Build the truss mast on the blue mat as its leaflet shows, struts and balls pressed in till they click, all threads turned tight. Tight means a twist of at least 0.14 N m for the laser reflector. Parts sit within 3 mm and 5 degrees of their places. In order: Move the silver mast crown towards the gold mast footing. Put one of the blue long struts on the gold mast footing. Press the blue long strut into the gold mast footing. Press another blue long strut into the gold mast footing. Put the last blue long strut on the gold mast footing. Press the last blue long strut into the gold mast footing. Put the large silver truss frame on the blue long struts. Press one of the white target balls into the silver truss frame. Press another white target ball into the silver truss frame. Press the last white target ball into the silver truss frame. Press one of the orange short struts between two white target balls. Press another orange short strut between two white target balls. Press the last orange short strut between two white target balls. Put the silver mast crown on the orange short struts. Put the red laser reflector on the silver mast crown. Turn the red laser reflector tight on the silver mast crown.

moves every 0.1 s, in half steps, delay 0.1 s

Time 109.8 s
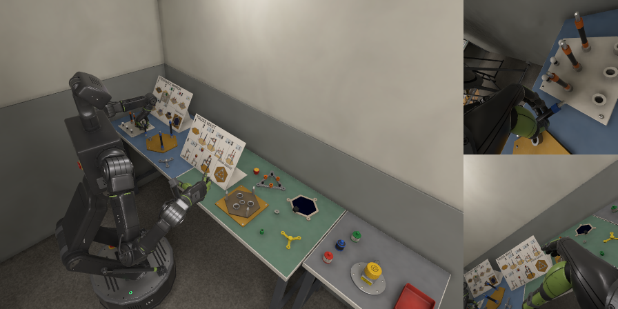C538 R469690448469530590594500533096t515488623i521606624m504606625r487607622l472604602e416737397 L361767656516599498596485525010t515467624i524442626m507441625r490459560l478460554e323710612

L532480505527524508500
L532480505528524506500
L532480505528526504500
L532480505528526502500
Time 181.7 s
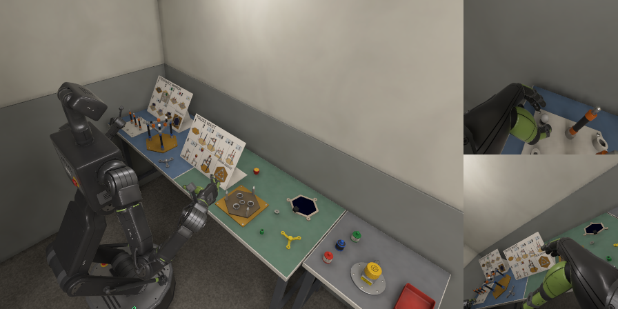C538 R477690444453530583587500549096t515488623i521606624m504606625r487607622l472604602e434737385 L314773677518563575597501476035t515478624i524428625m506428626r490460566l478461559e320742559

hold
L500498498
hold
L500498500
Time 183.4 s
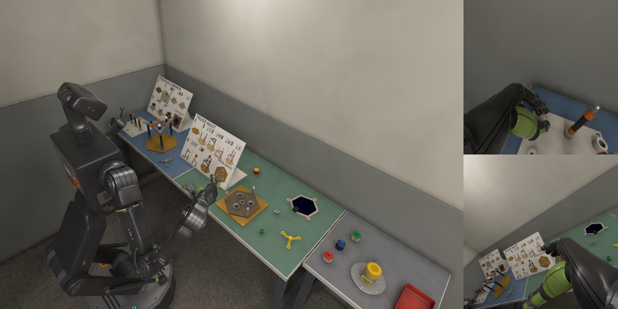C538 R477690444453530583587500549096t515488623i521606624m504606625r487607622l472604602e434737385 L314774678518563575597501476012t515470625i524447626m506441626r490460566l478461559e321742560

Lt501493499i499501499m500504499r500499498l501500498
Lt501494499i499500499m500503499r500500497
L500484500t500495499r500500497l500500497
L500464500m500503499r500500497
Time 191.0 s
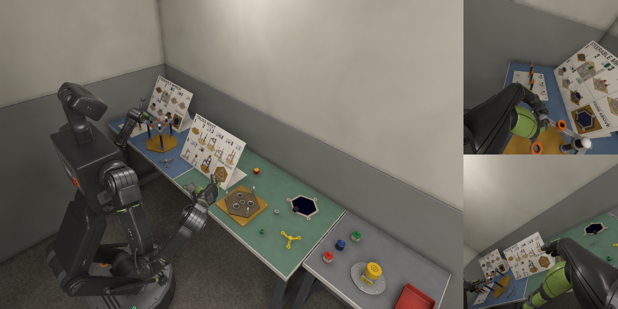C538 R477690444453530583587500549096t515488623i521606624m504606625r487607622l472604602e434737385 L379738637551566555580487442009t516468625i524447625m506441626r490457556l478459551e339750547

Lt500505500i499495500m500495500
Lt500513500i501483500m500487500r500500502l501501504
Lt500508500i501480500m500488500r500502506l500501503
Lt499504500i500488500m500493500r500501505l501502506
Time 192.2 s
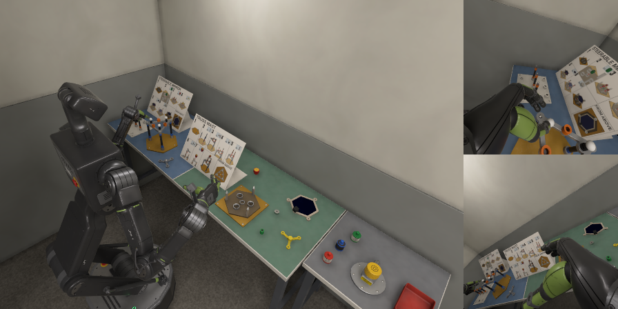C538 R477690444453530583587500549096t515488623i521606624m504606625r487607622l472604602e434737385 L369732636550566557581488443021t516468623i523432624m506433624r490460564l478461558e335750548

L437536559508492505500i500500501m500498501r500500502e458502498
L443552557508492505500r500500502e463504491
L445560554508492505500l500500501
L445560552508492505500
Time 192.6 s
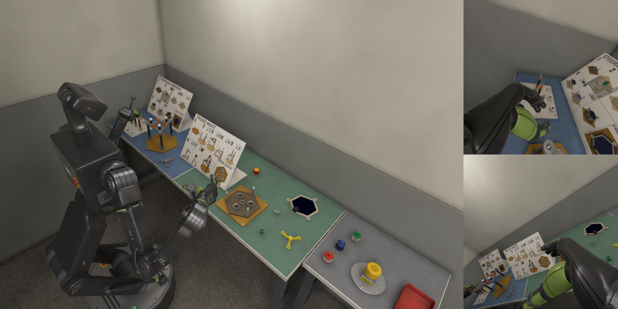C538 R477690444453530583587500549096t515488623i521606624m504606625r487607622l472604602e434737385 L357742648544564562584494447027t515474625i523431625m506432625r490460566l479461559e326751547

L446560550508492505500
L448560550508492505500
L456554544506494504500e482496504
L463542537506494504500
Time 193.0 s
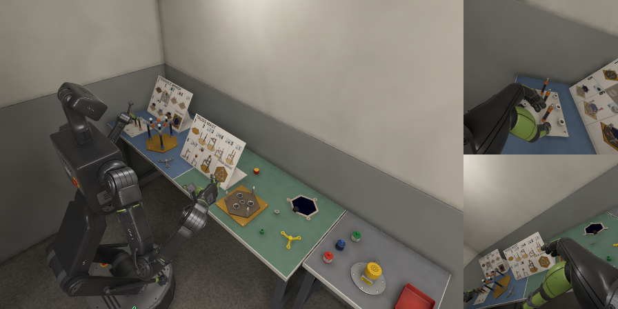C538 R477690444453530583587500549096t515488623i521606624m504606625r487607622l472604602e434737385 L347753657540563567587498450028t515474625i523432625m506432625r490460566l479461560e322751547

L476526522
hold
hold
hold
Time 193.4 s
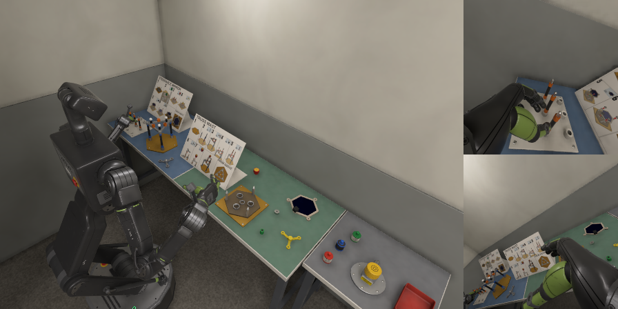C538 R477690444453530583587500549096t515488623i521606624m504606625r487607622l472604602e434737385 L342758661537562569588501452028t515474625i523432625m506432625r490460566l479461560e321750547

hold
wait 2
L502500500
hold
hold
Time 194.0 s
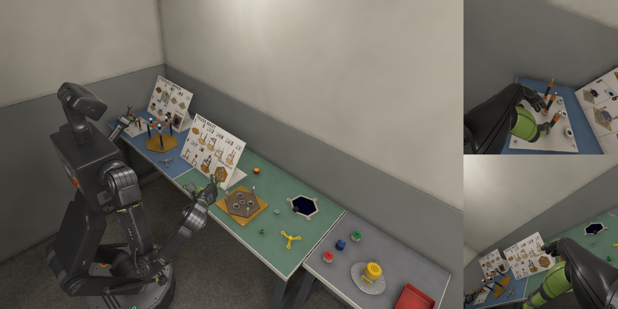C538 R477690444453530583587500549096t515488623i521606624m504606625r487607622l472604602e434737385 L343758661537562569588501452028t515474625i523432625m506432625r490460566l479461560e322750547

L505508510
L510516521
L514520525
L514520525
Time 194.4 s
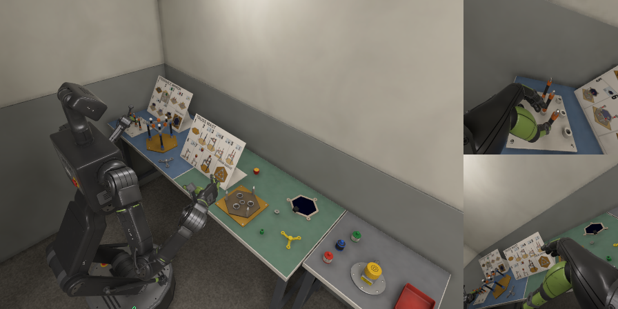C538 R477690444453530583587500549096t515488623i521606624m504606625r487607622l472604602e434737385 L344760664537562569588501452028t515474625i523432625m506432625r490460566l479461560e324749549

L514522523
L512520521500502500500
L509510513
L502502504
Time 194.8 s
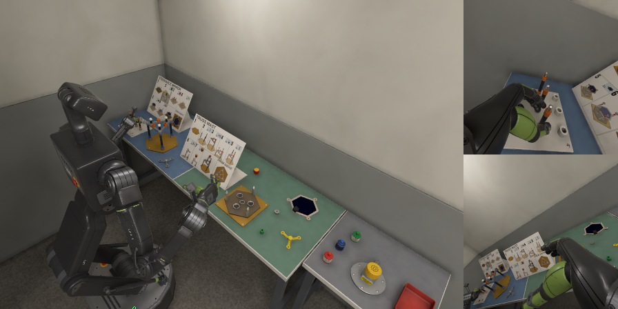C538 R477690444453530583587500549096t515488623i521606624m504606625r487607622l472604602e434737385 L347765669538562569587501451028t515474625i523432625m506432625r490460566l479461560e327748552

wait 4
L498498500
hold
hold
Lt500494500i500505500m500505500
hold
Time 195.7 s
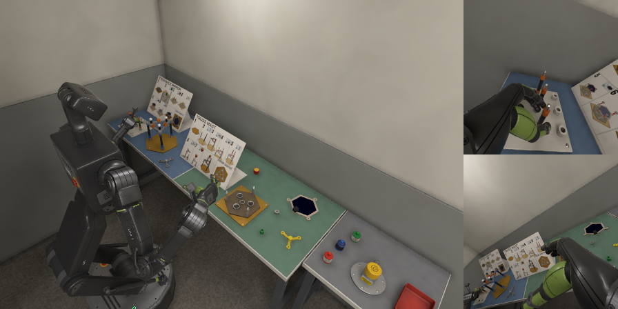C538 R477690444453530583587500549096t515488623i521606624m504606625r487607622l472604602e434737385 L347765669538562569587501451026t515473625i523433625m506432625r490460566l479461560e327748552

Lt500494500i500505500m500505500
Lt500494500i500505500m500505500
Lt500495500i500505500m500505500
Lt500495500i500505500m500505500
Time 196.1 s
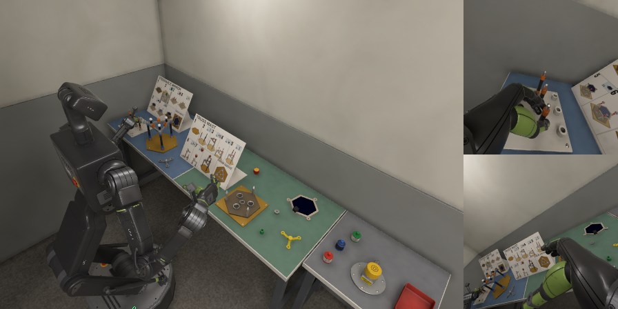C538 R477690444453530583587500549096t515488623i521606624m504606625r487607622l472604602e434737385 L347765669538562569587501451010t515465625i523440625m506440625r490460566l479461560e327748552

Lt500494500i500505500m500505500
Lt500499500i500505500m500500499
Lt500495498i500502499m500502499
Lt500491496i499503498m500503498r500500498l500499498
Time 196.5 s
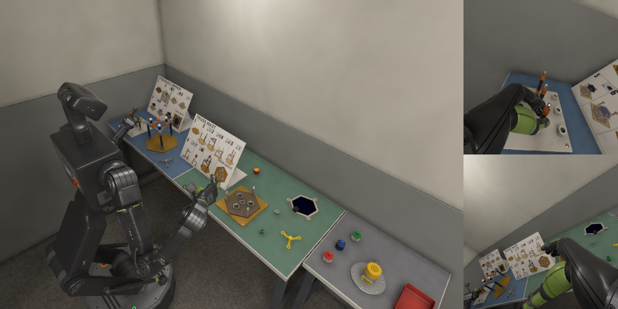C538 R477690444453530583587500549096t515488623i521606624m504606625r487607622l472604602e434737385 L347765669538562569587501451008t515465625i524443626m506441625r490460566l479461560e327748552

L498488500t501489496r500500497l501500497
L498468500m500504499l501500497
L498452500t501492498i499504499r500500497l501500497
L500448498r500500497e493492511
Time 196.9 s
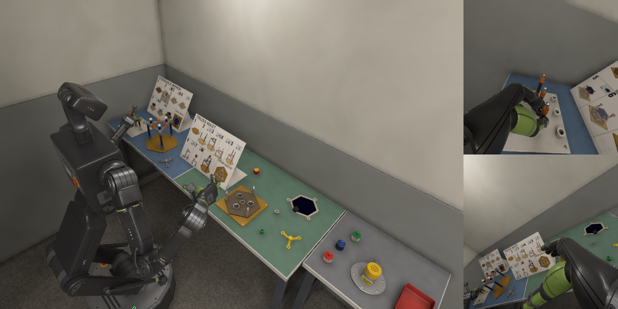C538 R477690444453530583587500549096t515488623i521606624m504606625r487607622l472604602e434737385 L347759669538562569587501451007t515463624i524442625m507441626r490460563l479461556e327747553

L504448494500502500500m499505498l500500498
L513444489500506500500r500500497l500499498
L526436480500510500500
L541428471500514500500
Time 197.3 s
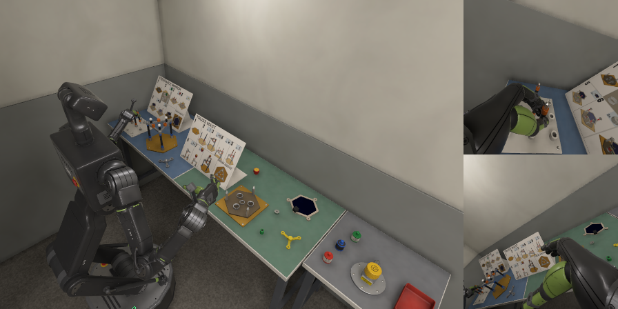C538 R477690444453530583587500549096t515488623i521606624m504606625r487607622l472604602e434737385 L350747667540562567585501448006t515463625i523442625m506442625r490460559l479460553e326746555

L551424464500518500500r500499499l500499499e501494510
L555422462500520500500e503492514
L553420462500520500500e509488517
L554420460500520498500r500499499e514486519
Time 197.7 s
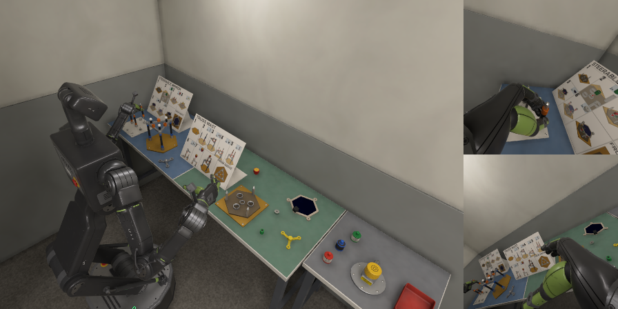C538 R477690444453530583587500549096t515488623i521606624m504606625r487607622l472604602e434737385 L362731659549562561578501437006t515463625i523442625m506442625r490459558l478459553e328745558

L558426459500520498500e518486520
L564436455500520500500
L570450450500520500500
L577466446500520500500
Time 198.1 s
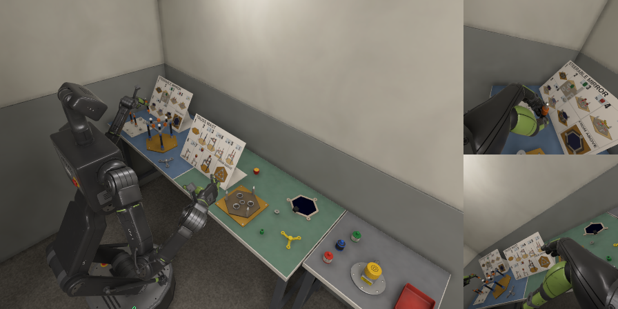C538 R477690444453530583587500549096t515488623i521606624m504606625r487607622l472604602e434737385 L379716647558562553566501425006t515463625i523442625m506442625r490458558l478459552e333742561

L581484445500520500500
L583498443500520500500e527506488
L579506444500520498500e521508484
L570510450500518498500e522510482
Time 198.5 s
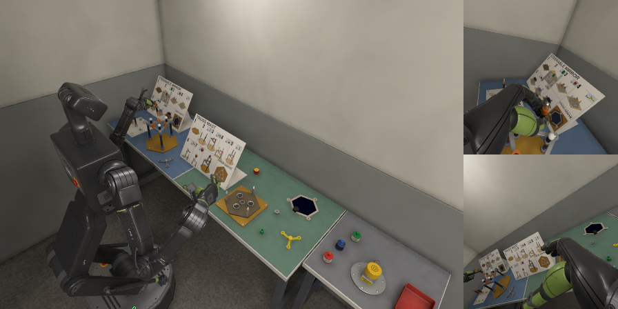C538 R477690444453530583587500549096t515488623i521606624m504606625r487607622l472604602e434737385 L397716635565562544555501417006t515463625i523442625m506442625r490458558l478459552e340743559

L553520462500514500500
L528532480
L509530493
L498516498
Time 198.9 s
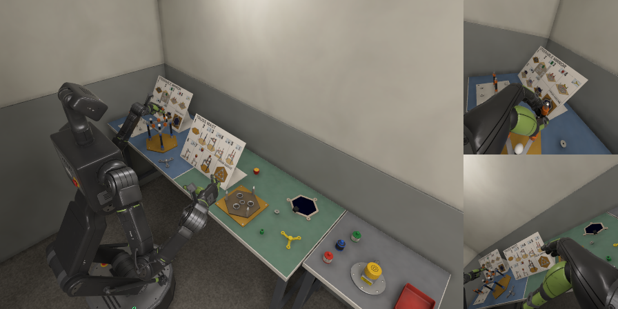C538 R477690444453530583587500549096t515488623i521606624m504606625r487607622l472604602e434737385 L403722630567562541551501414006t515463625i523442625m506442625r490458558l478459552e341746554

hold
hold
L498498502
L500500502502500504500
L502506500505500512500
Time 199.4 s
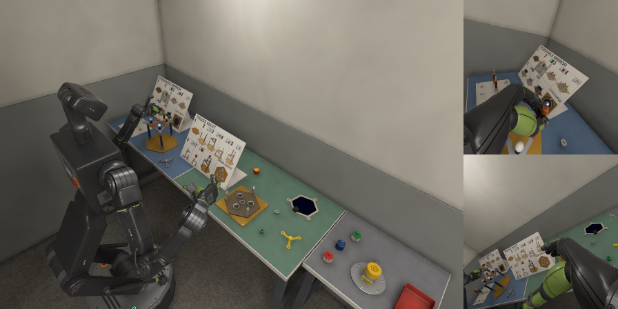C538 R477690444453530583587500549096t515488623i521606624m504606625r487607622l472604602e434737385 L403723631566563541551502414006t515463625i523442625m506442625r490458558l478459552e341746554

L502506500505500514500
L500504500503500508500
hold
hold
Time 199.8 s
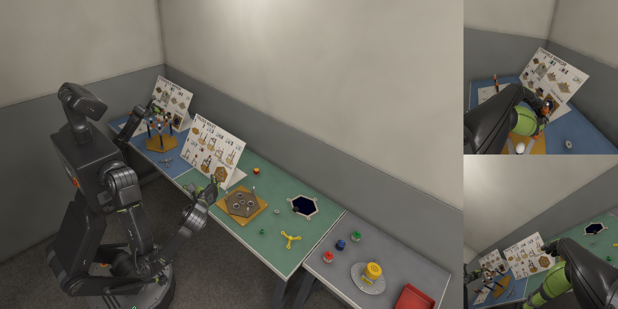C538 R477690444453530583587500549096t515488623i521606624m504606625r487607622l472604602e434737385 L403724630562566543551508414006t515463625i523442625m506442625r490458558l478459552e341746554

hold
L496500500498500502500
L496502500
L496508500
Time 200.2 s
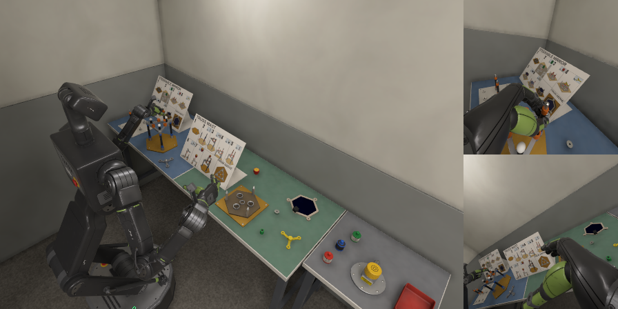C538 R477690444453530583587500549096t515488623i521606624m504606625r487607622l472604602e434737385 L403724630561567542551508414006t515463625i523442625m506442625r490458558l478459552e341746555

L498516500
L498520500
L498518500
hold
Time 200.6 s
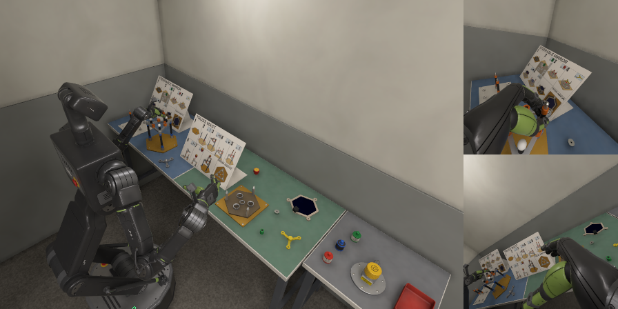C538 R477690444453530583587500549096t515488623i521606624m504606625r487607622l472604602e434737385 L403728630561567542551508414006t515463625i523442625m506442625r490458558l478459552e339747553

L498502500
hold
Lt500493498i500504499m500505497
hold
hold
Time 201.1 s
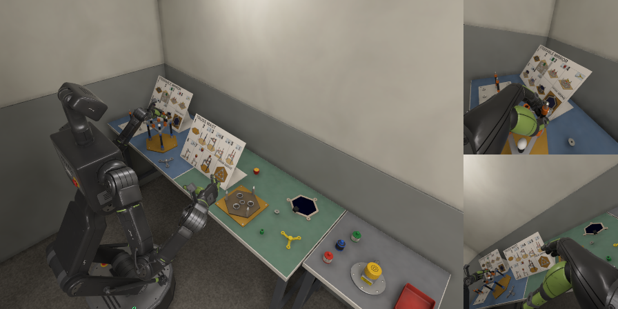C538 R477690444453530583587500549096t515488623i521606624m504606625r487607622l472604602e434737385 L403728630561567542551508414006t515464625i524442626m506442625r490458558l478459552e339747552

L496500502
hold
L498500502
hold
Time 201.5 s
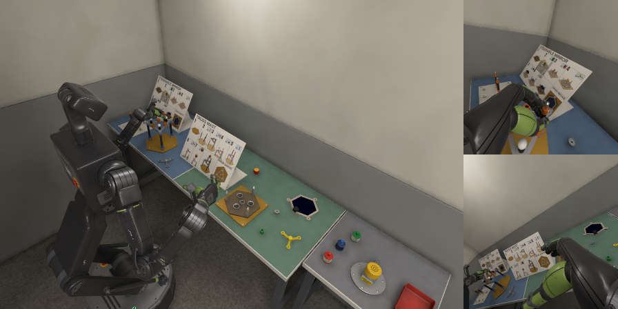C538 R477690444453530583587500549096t515488623i521606624m504606625r487607622l472604602e434737385 L403729630561567542551507414006t516464625i524442626m506443624r490458558l478459552e339747552

hold
hold
L498502502t500486495i498507497m500506497
L498504502t501478491i498511495m499510495
L498510502t502474490i497512495m499512495r499499499l500500499
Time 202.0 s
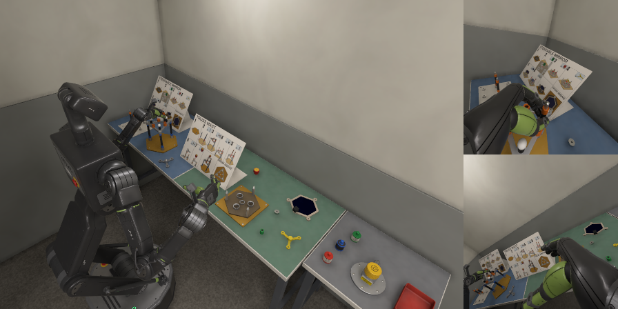C538 R477690444453530583587500549096t515488623i521606624m504606625r487607622l472604602e434737385 L403729630561567542551508414004t516462624i524443625m506443624r490458558l478459552e339747552

L498516502
L498522502t501476490l500499499e488504495
L500528502i498513495r500499499
L500532502
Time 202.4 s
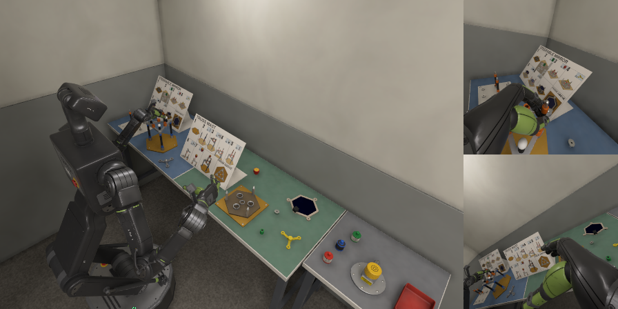C538 R477690444453530583587500549096t515488623i521606624m504606625r487607622l472604602e434737385 L403730630562565543551509414004t518461624i524442625m506443624r490457556l478458551e338748552

L500532502
L502532502t500476489m499511495
L502530504
hold
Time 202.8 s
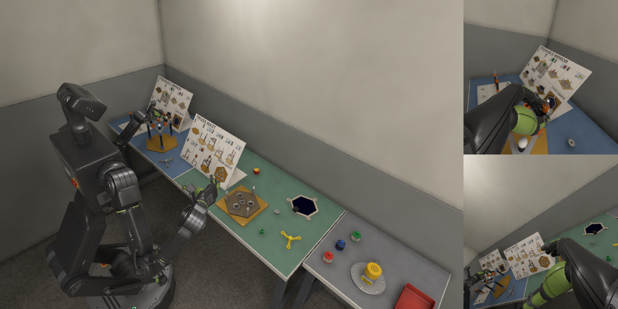C538 R477690443453530583587500549096t515488623i521606624m504606625r487607622l472604602e434737385 L403730630562565544551509414003t520460624i524441626m506442624r490457556l478458551e337748551

hold
L502518504
L500508504
L502498504
L500490504
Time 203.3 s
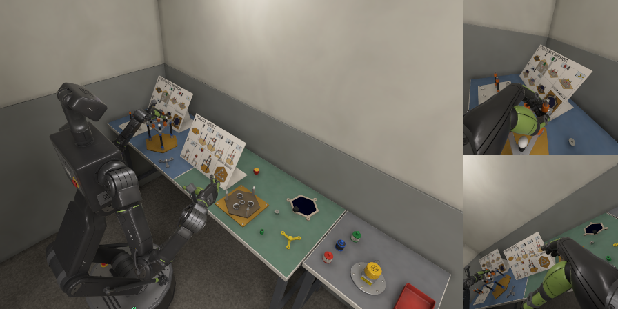C538 R477690444453530583587500549096t515488623i521606624m504606625r487607622l472604602e434737385 L403730630561567542551508414003t519460624i524442626m505442625r490457556l478458551e338748552

L500490502
hold
hold
hold
L498502500t500488496i499507498m500506498
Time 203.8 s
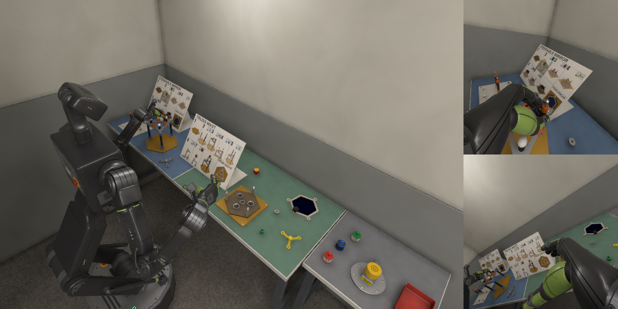C538 R477690444453530583587500549096t515488623i521606624m504606625r487607622l472604602e434737385 L403729630561567542551508414003t518460624i524442626m505442625r490457556l478458551e339747552

L498506502t501500500i500501500m500501500
Lt500502500i500498500m500498500
Lt500503500i500496500m500495500
Lt499511499i500489499m500488500r500501502l500501501
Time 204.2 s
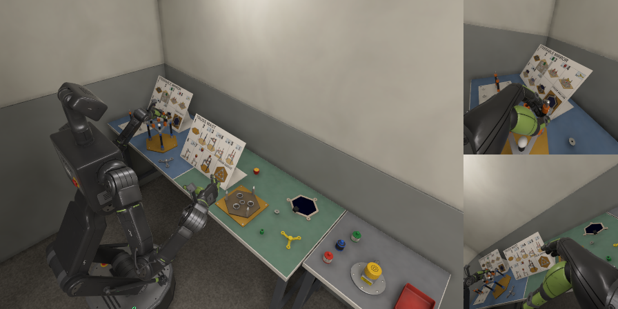C538 R477690444453530583587500549096t515488623i521606624m504606625r487607622l472604602e434737385 L403730630561567542551508414008t519463624i524440626m505441625r490457556l478458551e339748552

Lt497513499i500491499r500502506l501502505
Lt497510500i500495500m501495501r500501504l500501503
Lt498504500r500503504l501502503
L487488491m501501500r500502504l501502503
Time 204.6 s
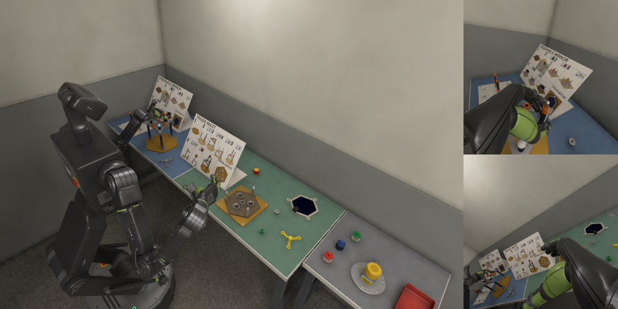C538 R477690444453530583587500549096t515488623i521606624m504606625r487607622l472604602e434737385 L403730630561567542551508414029t516475624i524431625m506431625r490458561l478460555e339748552

L471472482r500501505
L455468484500498500500t499499501l500500502
L440476495500494500500l500500501e465500505
L424496516500490498500l500500501
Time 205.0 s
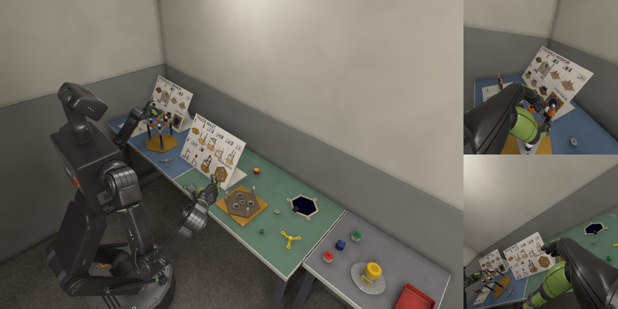C538 R477690444453530583587500549096t515488623i521606624m504606625r487607622l472604602e434737385 L396725628561567543552508415029t515475624i524431626m506432625r490460566l479461558e334748552

L415514533500486498500l500500501
L410522543498484498500
L408524544498482496500e453504490
L406524544500482496500e453502490
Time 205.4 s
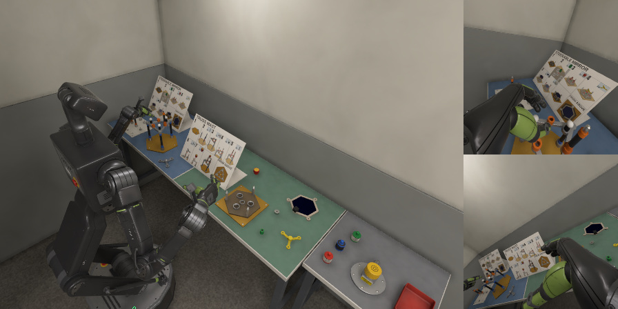C538 R477690444453530583587500549096t515488623i521606624m504606625r487607622l472604602e434737385 L376728636557566550562506422028t515475625i524431626m506432625r490460566l478461559e324749550

L408524544500482498500e459502491
L408524544500482498500e467500491
L410524545500482496500e469498491
L414530549500482496500e474498494
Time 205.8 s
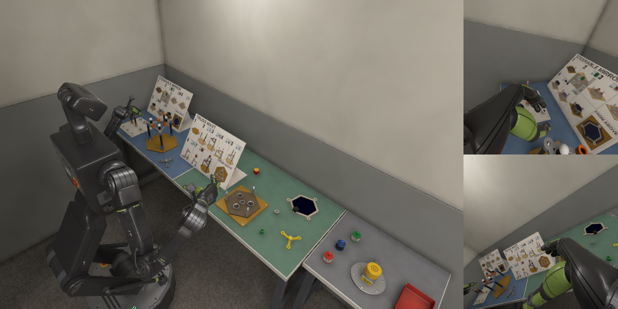C538 R477690444453530583587500549096t515488623i521606624m504606625r487607622l472604602e434737385 L358733645552565556570505429028t515475625i524431626m506432625r490460566l478461559e316749548

L419538553500482498500e484496499
L431548556500480498500e494496501
L443556559500480496500
L454564564500482496500
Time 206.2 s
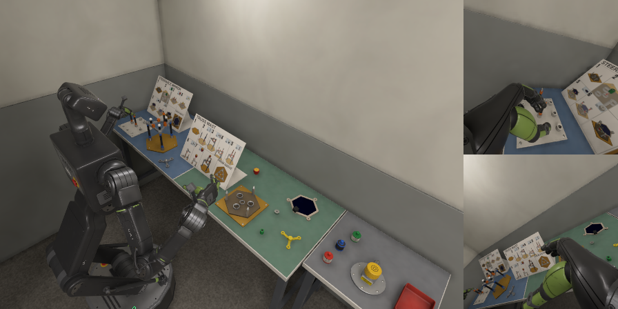C538 R477690444453530583587500549096t515488623i521606624m504606625r487607622l472604602e434737385 L342742657546563562579503439028t515475625i524431626m506432625r490460566l478461559e314748549

L464568565500482496500
L471562556500484498500
L478550546500486498500
L488530529
